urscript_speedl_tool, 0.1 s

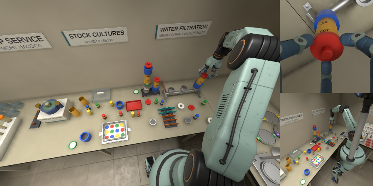R 477 539 552, 0 100 1, -57 -1 82, 45, tips 0 -30 146, 27 15 146, -27 15 146. Base. Head -9 54. Camera 770, 0 81 58, 100 0 0

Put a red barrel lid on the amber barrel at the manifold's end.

speedl(in_tool([-0.001, 0.001, 0.021, 0.00, 0.00, 0.00]), a=5)
rq_move(200)
set_thumb([0.000, 0.000, 0.000])
set_index([0.000, 0.000, 0.000])
set_middle([0.000, 0.000, 0.000])
set_base([0.000, 0.000, 0.00])
set_head([0.00, 0.00])
